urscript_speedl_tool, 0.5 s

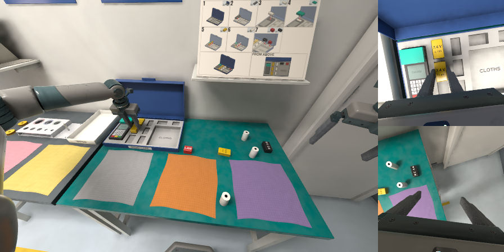R 513 341 287, 9 99 14, 86 0 -52, 128. L -321 494 575, 2 98 17, 100 0 -10, 35. Base. Head 6 40. Camera 550, 0 65 76, 100 0 0

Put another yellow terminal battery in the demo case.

speedl(in_tool([0.000, 0.000, 0.000, 0.00, 0.00, 0.00]), a=5) # right
rq_move(0) # right
speedl(in_tool([-0.003, 0.000, 0.019, 0.00, 0.00, 0.00]), a=5) # left
rq_move(205) # left
set_base([0.000, 0.000, 0.000])
set_head([0.00, 0.00])
